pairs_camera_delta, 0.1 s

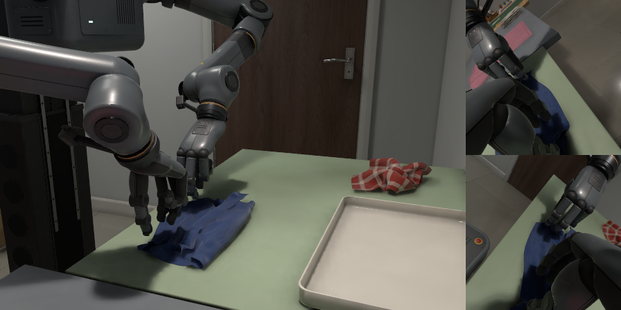R -125 106 720, 0 97 25, 44 -22 87, 34, tips 17 21 124, 26 72 125, 6 72 124, -13 41 67. L -77 63 885, 1 96 27, 32 -26 91, 33, tips 17 -22 123, 26 -71 125, 6 -72 125, -13 -40 67. Base. Camera 333, 0 -97 -26

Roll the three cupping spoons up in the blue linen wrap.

R: position x=-1 y=+4 z=+1 rotation rx=+0.0 ry=+0.1 rz=+0.0 grip=-1 thumb thumb_x=+0 thumb_y=+0 thumb_z=+0 index index_x=+0 index_y=+0 index_z=+0 middle middle_x=+0 middle_y=+0 middle_z=+0 ring ring_x=+0 ring_y=+0 ring_z=+0 | L: position x=-1 y=+3 z=+1 rotation rx=+0.0 ry=-0.1 rz=+0.0 grip=-1 thumb thumb_x=+0 thumb_y=+0 thumb_z=+0 index index_x=+0 index_y=+0 index_z=-1 middle middle_x=+0 middle_y=+0 middle_z=+0 ring ring_x=+0 ring_y=+0 ring_z=+0 | base forward=+0 left=+0 turn_left=+0.0
